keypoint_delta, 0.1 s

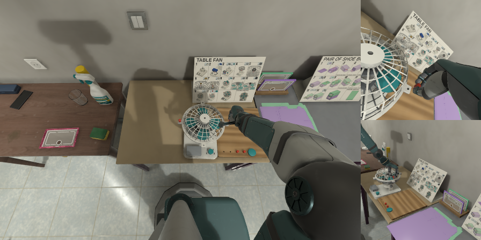R 256 671 312, 2 100 -1, 24 0 97, 6, tips 15 36 124, 21 59 125, 4 55 125. Base. Head 90 65. Camera 884, 0 91 42, 100 0 0

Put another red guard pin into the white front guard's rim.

R492498503499500506496500495t501510497i499493498m500497499
